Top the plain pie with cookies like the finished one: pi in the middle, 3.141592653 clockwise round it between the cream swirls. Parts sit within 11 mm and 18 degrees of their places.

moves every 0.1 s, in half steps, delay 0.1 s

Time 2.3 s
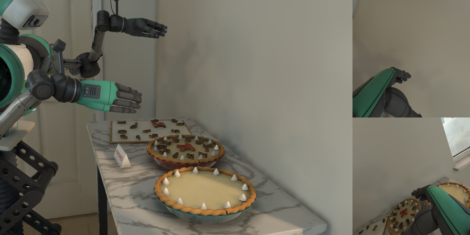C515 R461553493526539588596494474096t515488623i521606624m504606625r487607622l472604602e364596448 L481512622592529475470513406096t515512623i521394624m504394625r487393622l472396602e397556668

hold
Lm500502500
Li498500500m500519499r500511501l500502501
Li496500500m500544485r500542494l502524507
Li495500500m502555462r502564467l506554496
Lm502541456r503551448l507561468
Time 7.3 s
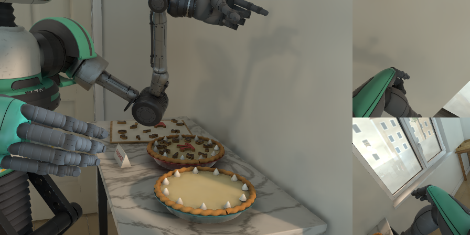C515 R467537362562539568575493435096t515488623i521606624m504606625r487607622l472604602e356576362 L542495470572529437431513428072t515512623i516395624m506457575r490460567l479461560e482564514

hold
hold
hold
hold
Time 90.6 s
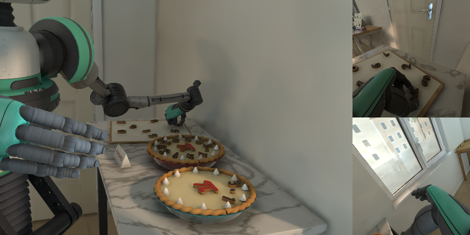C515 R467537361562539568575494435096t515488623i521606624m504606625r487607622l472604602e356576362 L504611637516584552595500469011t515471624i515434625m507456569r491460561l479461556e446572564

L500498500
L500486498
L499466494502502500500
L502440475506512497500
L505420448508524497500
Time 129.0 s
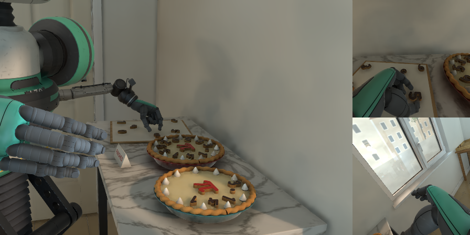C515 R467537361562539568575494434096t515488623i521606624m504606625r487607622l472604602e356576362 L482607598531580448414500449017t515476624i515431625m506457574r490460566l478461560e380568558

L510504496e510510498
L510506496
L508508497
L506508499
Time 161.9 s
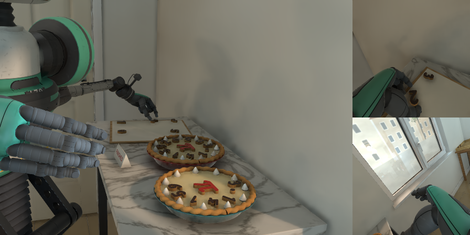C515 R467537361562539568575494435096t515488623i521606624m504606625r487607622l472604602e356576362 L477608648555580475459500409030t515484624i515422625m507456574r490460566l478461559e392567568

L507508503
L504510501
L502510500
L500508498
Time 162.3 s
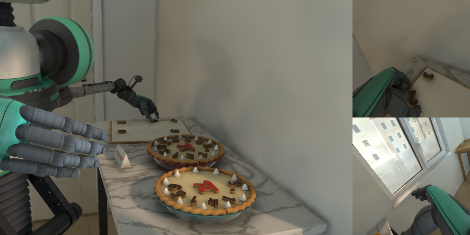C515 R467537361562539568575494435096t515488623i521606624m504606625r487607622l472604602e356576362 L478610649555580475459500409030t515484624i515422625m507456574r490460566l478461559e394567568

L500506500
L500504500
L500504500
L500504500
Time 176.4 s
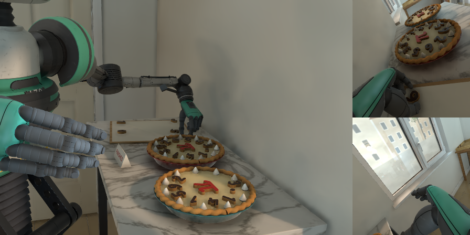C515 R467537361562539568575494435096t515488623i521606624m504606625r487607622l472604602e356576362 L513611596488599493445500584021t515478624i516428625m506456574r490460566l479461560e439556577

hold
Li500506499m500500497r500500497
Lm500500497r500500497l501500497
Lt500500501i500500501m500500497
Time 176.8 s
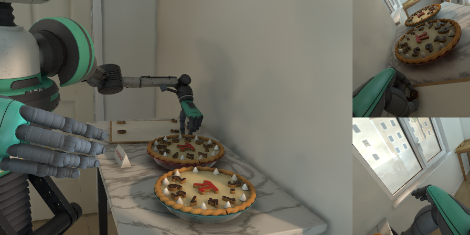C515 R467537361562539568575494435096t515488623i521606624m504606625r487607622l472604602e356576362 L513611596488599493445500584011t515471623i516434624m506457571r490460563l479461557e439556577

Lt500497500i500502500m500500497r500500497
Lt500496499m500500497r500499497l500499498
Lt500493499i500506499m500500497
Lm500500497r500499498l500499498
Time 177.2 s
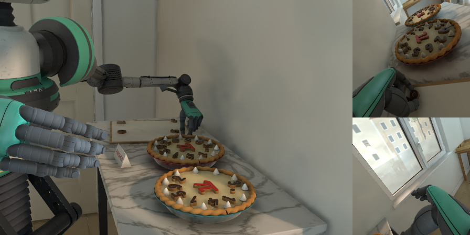C515 R467537361562539568575494435096t515488623i521606624m504606625r487607622l472604602e356576362 L513611596488599493445500584010t515471624i515434625m506457567r490460559l479460554e439556577

Lm500499498
Lt501494499i501506499m500499498r499499498l500499499
Lt501493499i501507499
Lr500499499
hold
L500490500
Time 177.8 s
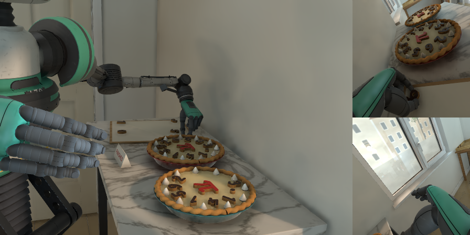C515 R467537361562539568575494435096t515488623i521606624m504606625r487607622l472604602e356576362 L513611596488599493445500584010t515470624i515434625m506456563r490458557l479459552e439556577

L500470498
L500442488498494502500
L503414469495488505500
L506408442491478510500
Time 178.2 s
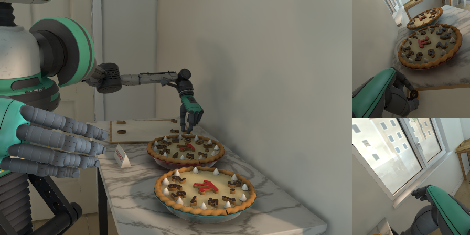C515 R467537361562539568575494435096t515488623i521606624m504606625r487607622l472604602e356576362 L513603594487599492443500582010t515470624i515434625m506456563r490458557l479459552e437555578

L511422413488468512500
L516450390488458514500
L520472379486454513500e461538486
L519488373486452511500e461538484
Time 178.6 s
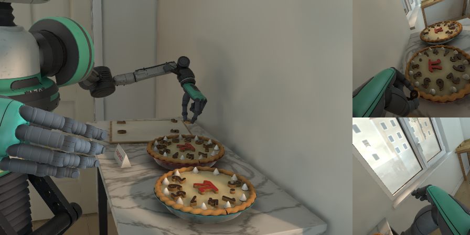C515 R467537361562539568575494434096t515488623i521606624m504606625r487607622l472604602e356576362 L515589575482597481426500567010t515470624i515434625m506456563r490458557l479459552e431559578

L517498371487452508500
L514502370491452506500
L510502368492452503500
L504502367496452499500
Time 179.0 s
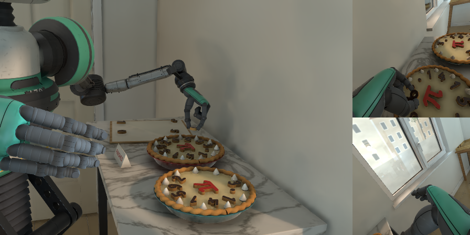C515 R467537361562539568575494435096t515488623i521606624m504606625r487607622l472604602e356576362 L518589549486594469408499540010t515470624i515434625m506456563r490458557l479459552e424566575

L497502367500452498500t499494498i501508498r499499499
L491500366506452497500
L489498364510454498500
L488500368512456500500
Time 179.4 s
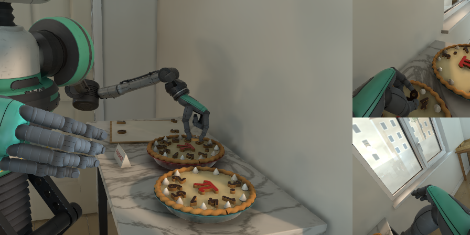C515 R467537361562539568575494434096t515488623i521606624m504606625r487607622l472604602e356576362 L517589522497595468400500508010t514470624i515435625m506456563r490458556l478459552e419570572

L487502376512460500500
L487508387512462500500e602502479
L488518395513462502500e603536440
L491530398515464504500e598558406
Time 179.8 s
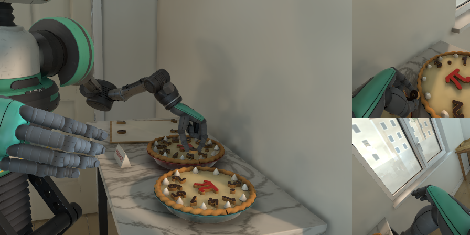C515 R467537361562539568575494434096t515488623i521606624m504606625r487607622l472604602e356576362 L515591498505597477402500481010t514470624i515435625m506456563r490458556l478459552e434570570

L494536416515474506500t501493498i501507498e577546414
L496536442513486504500e549524441
L498526474507494503500e522510472
L497512492502498502500
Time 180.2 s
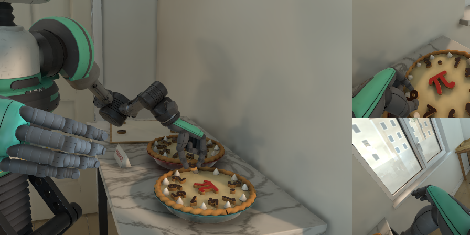C515 R467537361562539568575494434096t515488623i521606624m504606625r487607622l472604602e356576362 L514598484505599487407500464010t514470624i515435625m506456563r490458556l478459552e449578555

hold
L500500500
hold
L500502500
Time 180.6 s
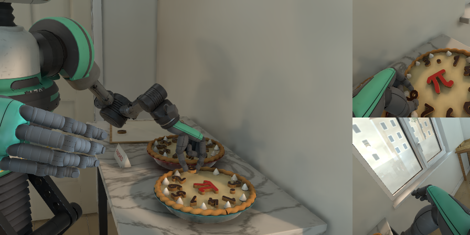C515 R467537361562539568575494434096t515488623i521606624m504606625r487607622l472604602e356576362 L514599484505599487407500464010t514470624i515435625m506456563r490458556l478459552e450579554

L500504502
L500508502498500500500
L500510502
L500510502
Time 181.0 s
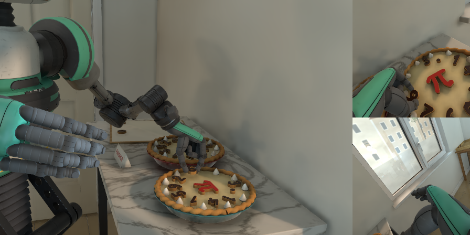C515 R467537361562539568575494435096t515488623i521606624m504606625r487607622l472604602e356576362 L514600484505599487407500464010t514470624i515435625m506456563r490458556l478459552e450579554

L500510502
L500510500
L500512500
L500510500
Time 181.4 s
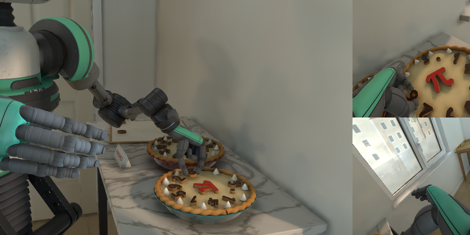C515 R467537361562539568575494435096t515488623i521606624m504606625r487607622l472604602e356576362 L514602485505599487407500464010t514470624i515435625m506456563r490458556l478459552e449579554

L500506500
L500504500
L500504500
L500504500
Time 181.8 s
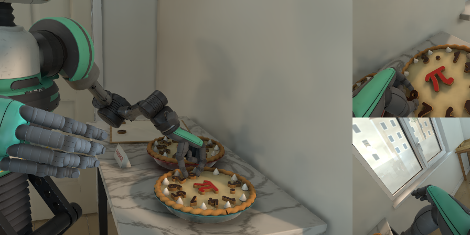C515 R467537361562539568575494435096t515488623i521606624m504606625r487607622l472604602e356576362 L514603485505599487407500464010t514470624i515435625m506456563r490458556l478459552e448579554

L500504500
L500506500
L500500500
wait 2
Lt502493499
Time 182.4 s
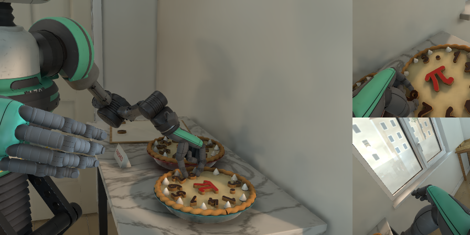C515 R467537361562539568575494434096t515488623i521606624m504606625r487607622l472604602e356576362 L514604485505599487407500464010t514470624i515435625m506456563r490458556l478459552e448579554

hold
hold
L500500500t500496499i500503499
L500498500t499500500i500501500
Lt499501500i500499500
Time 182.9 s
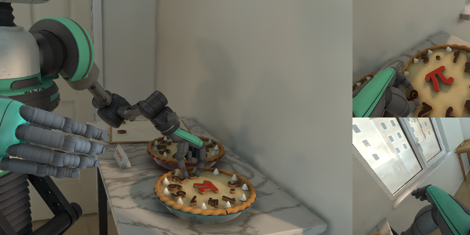C515 R467537361562539568575494435096t515488623i521606624m504606625r487607622l472604602e356576362 L514603485505599487407500464011t515470624i515434625m506456563r490458556l478459552e448579554

L500496500t500502500i500499500
L500490500t500502500i500498500
L500484500t500503500i500497500
L494476501t500503500i500498500m500500501r500500501l500500501
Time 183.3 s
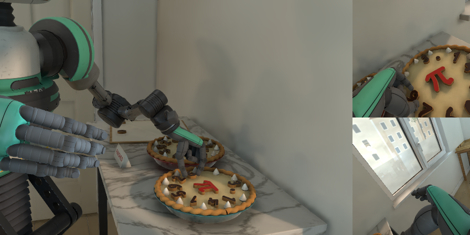C515 R467537361562539568575494435096t515488623i521606624m504606625r487607622l472604602e356576362 L514602485505599487407500464014t515473624i515432625m506456563r490458556l478459552e448579554

L488470502t500503500m500501505r500501502l500500503
L484472503i500499500m500501507r500502506l500501503
L486480502m500501507r500501504l500501503
L490490502m500501504l501502504
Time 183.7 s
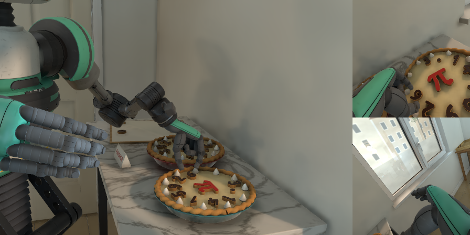C515 R467537361562539568575494435096t515488623i521606624m504606625r487607622l472604602e356576362 L512597485505599486407500464017t514476624i515430625m506457569r490459560l478459555e449579554

Lm500500502r500500502l501501504
Lm500500502l501501503
Lt501501500r500500502
Lm500499502r500500502l500500501
L500488500498500498500r500500502
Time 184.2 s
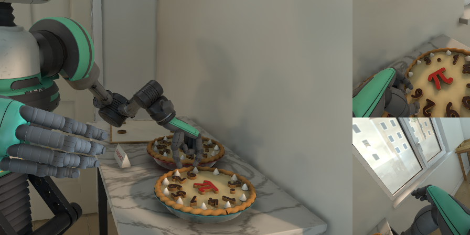C515 R467537361562539568575494435096t515488623i521606624m504606625r487607622l472604602e356576362 L511596485505599487407500464018t515476624i515430625m506457573r490459563l479461559e449579555

L500468502493500497500
L502464526487496494500r500500501
L504476568480490491500m500500501e444462575
L505490603476486490500e402456590
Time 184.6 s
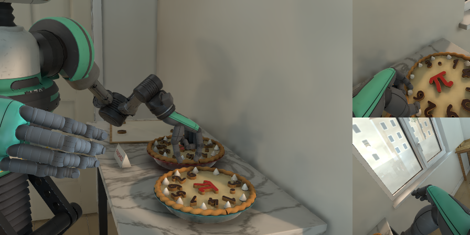C515 R467537361562539568575494434096t515488623i521606624m504606625r487607622l472604602e356576362 L511592486507598482407500463019t515477624i515430625m506457574r490459565l478461559e448578556

L506494621476484488500e369476565
L508498629478480488500e352502525
L506502639480478487500e350510499
L505502647482478487500e361510483
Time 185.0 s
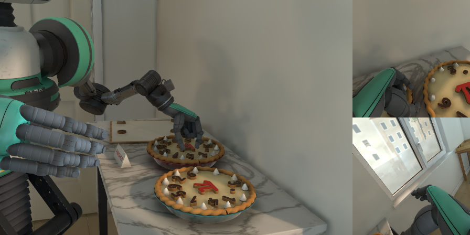C515 R467537362562539568575494435096t515488623i521606624m504606625r487607622l472604602e356576362 L513590507517593467411500454019t515477624i515430625m506457574r490459566l478461559e424573569

L498504653484476489500e380506472
L493502651486476488500e404502470
L485502649488476490500e420496473
L479502648492476491500e437494476
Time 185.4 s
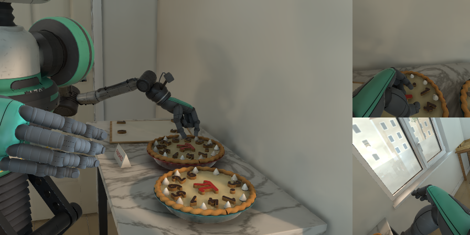C515 R467537361562539568575494435096t515488623i521606624m504606625r487607622l472604602e356576362 L514590536530586459419500441019t515477624i515430625m506457574r490459566l478461559e400574565

L472500643495476495500e450492480
L465500640497476496500e459488487
L461504639500476500500
L459508639502476500500
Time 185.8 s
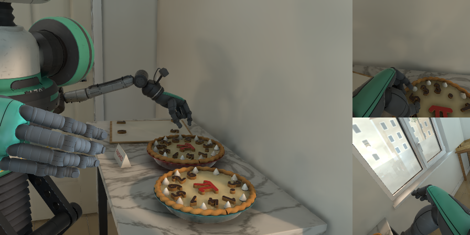C515 R467537361562539568575494435096t515488623i521606624m504606625r487607622l472604602e356576362 L509590565540583460429500429019t515477624i515430625m506457574r490459566l478461559e389572561

L460518635502478502500
L464528632500478502500
L472546622502480502500
L480562611502482502500
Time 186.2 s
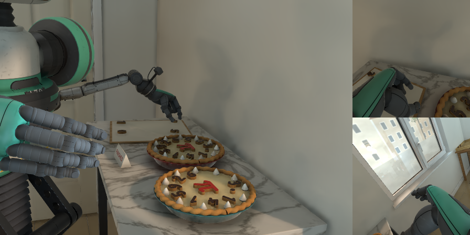C515 R467537361562539568575494435096t515488623i521606624m504606625r487607622l472604602e356576362 L501593593545583467441500419019t515477624i515430625m506457574r490459566l478461559e386571561

L488562585502486502500e515504507
L492550560502488502500
L497528531
L500510510
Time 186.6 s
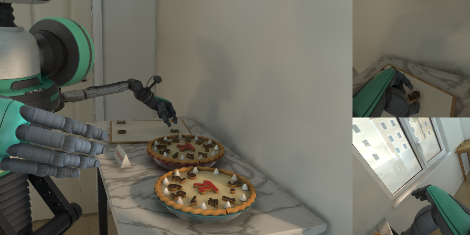C515 R467537361562539568575494435096t515488623i521606624m504606625r487607622l472604602e356576362 L499605612547584472450500414019t515477624i515430625m506457574r490459566l478461559e388571562

L502500500
hold
hold
L502500500
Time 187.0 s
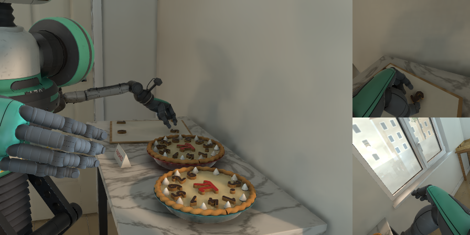C515 R467537361562539568575494435096t515488623i521606624m504606625r487607622l472604602e356576362 L499606614548584474451500413019t515477624i515430625m506457574r490459566l478461559e389572562

L506502499
L508504499
L510504498
L510504498
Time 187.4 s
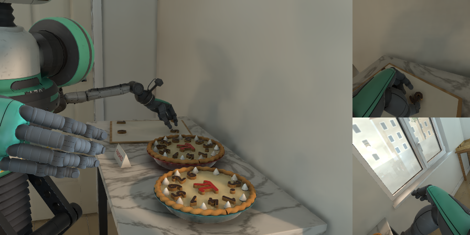C515 R467537361562539568575494435096t515488623i521606624m504606625r487607622l472604602e356576362 L500607613548584473451500413019t515477624i515430625m506457574r490459566l478461559e390572562

L510504496
L510504496
L511504496
L512504498
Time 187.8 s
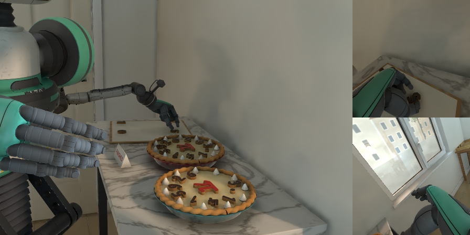C515 R467537361562539568575494435096t515488623i521606624m504606625r487607622l472604602e356576362 L502607613548584474451500413019t515477624i515430625m506457574r490459566l478461559e391573562

L510506498
L506508499
L502510500
L500510500
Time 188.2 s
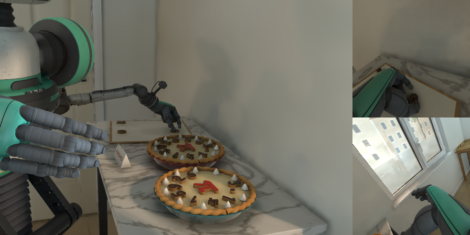C515 R467537361562539568575494435096t515488623i521606624m504606625r487607622l472604602e356576362 L504609613548584474451500413019t515477624i515430625m506457574r490459566l478461559e393573563

L500508500
L500506500
L500504500
L500506500
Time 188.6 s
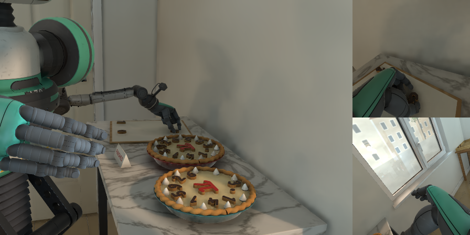C515 R467537361562539568575494435096t515488623i521606624m504606625r487607622l472604602e356576362 L504610613548584474451500413019t515477624i515430625m506457574r490459566l478461559e393574562

hold
L500504500
L500500500t499499500
hold
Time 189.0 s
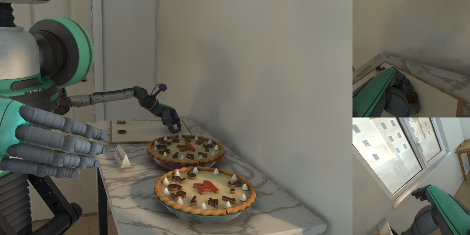C515 R467537361562539568575494435096t515488623i521606624m504606625r487607622l472604602e356576362 L504611613548584474451501413019t516477624i515430625m506457574r490459566l478461559e393574562

hold
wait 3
Lt499496500i500504500
Lt500495500
Li500504500
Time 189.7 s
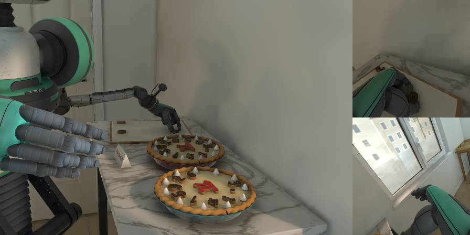C515 R467537361562539568575494435096t515488623i521606624m504606625r487607622l472604602e356576362 L504611613548584474451500413017t515476624i515430625m506457574r490459566l478461559e393574562

Lt500495500i500504500
Lt499496500i500504500
Lt499496500i500504500
Lt499495500
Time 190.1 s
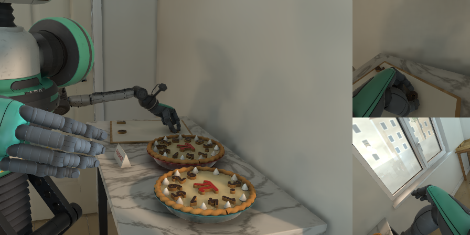C515 R467537361562539568575494435096t515488623i521606624m504606625r487607622l472604602e356576362 L504611613548584474451500413009t516470625i515435625m506457574r490459566l478461559e393574562

Lt499497499i500503499
Lt500493498i501507498m500500497r500500498l501500498
Lt500493497i501508497r500500497
Lt500494498i501506499m500500497l501500497
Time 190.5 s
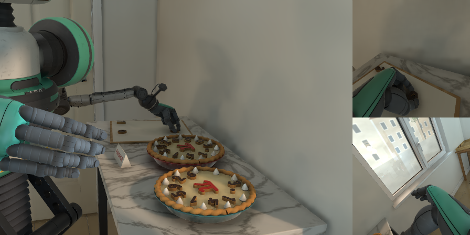C515 R467537361562539568575494435096t515488623i521606624m504606625r487607622l472604602e356576362 L504611613548584474451500413008t516469625i515436625m506457574r490459565l478461559e393574562

Lt500495499i501504499m500500497r500500497
Lm500500497r500500497l500500498
Lm500500497r500499498l500499498
hold
